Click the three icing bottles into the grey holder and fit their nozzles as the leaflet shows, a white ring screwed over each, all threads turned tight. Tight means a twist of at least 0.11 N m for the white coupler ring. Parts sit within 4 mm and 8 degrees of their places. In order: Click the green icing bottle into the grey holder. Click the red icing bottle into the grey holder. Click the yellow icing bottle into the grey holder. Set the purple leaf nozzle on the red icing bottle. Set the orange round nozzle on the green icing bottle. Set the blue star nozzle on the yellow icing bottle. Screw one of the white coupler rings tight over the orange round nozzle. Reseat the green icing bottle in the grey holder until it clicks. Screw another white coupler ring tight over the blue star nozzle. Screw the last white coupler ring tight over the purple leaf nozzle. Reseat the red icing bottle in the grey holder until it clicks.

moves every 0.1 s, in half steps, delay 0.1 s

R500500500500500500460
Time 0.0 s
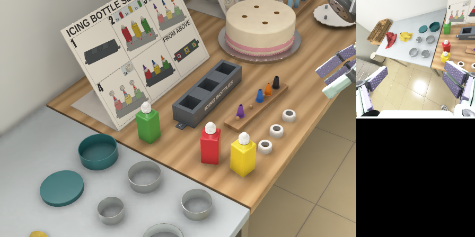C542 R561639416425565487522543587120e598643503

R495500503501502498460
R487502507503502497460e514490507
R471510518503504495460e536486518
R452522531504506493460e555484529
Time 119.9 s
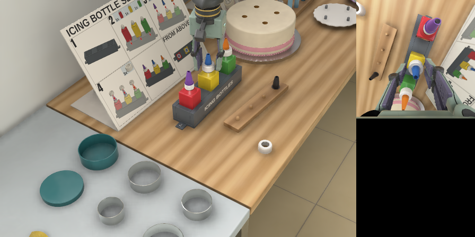C542 R514691512500600500402500519043e596638549

R500500500500376500500e495520503
R500500500500374500500
R498500500500374500500e494518501
R500500500500374500500
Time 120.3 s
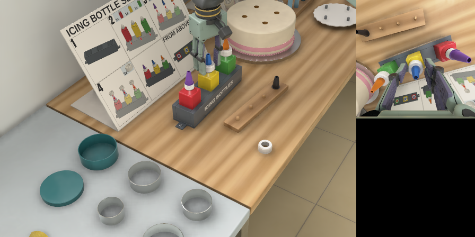C542 R514691512500600500431500428043e594644550

R500500500500374500500e494518501
R500500502500374500500
R500502500500376500500e496514501
R498502500500376500500
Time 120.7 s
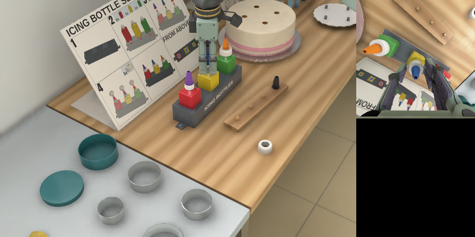C542 R514691512500600499514499401043e593648551

R500500500500378500500e494514500
R500500500500376500500e500498500
R500500500500376502500e504482499
R500500500500376502500
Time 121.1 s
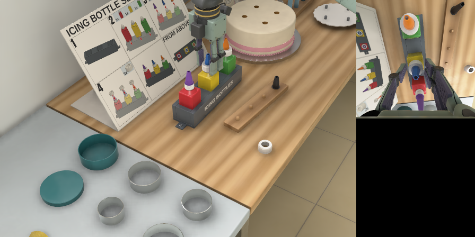C542 R513691512500600500579500439043e593649551

R500500500500374500500e496508499
R500500500500376500500e496508499
R500500498500374500500e501486498
R500500498500372500500e501486498
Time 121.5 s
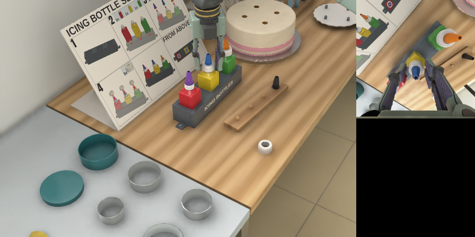C542 R513692512500600500594500535043e593648551

R500498500500376500500
R500500500500376500500e496514501
R500502500500378500500
R500500500500384500480e498510500
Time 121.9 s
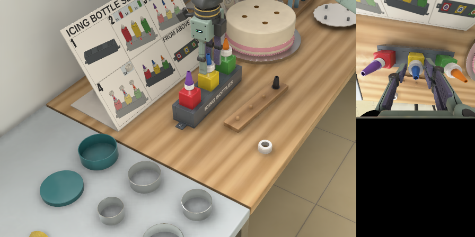C542 R513691512500600500542500591043e593649551

R500500500500424500500
hold
hold
hold
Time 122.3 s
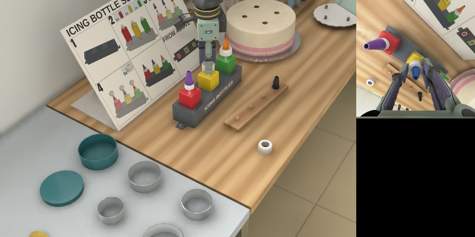C542 R513691512500600500498500600033e592651551

hold
R500500500500508500500
R500500500500550500500
R500500500500596500500e504490501
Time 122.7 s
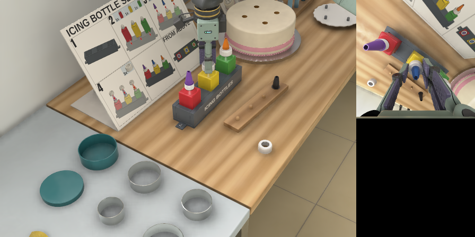C542 R513691512500600500504500600033e592651551

R500500500500618500500
R500500500500622500500e504484499
R500500500500622500500e506482499
R500500500500626500500
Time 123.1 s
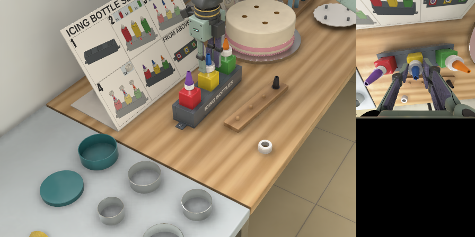C542 R513691512500600500577500564033e593649551

R500500500500628500500e506480499
R500500500500628500500
R500500498500622500500e505476497
R500500498500622500500
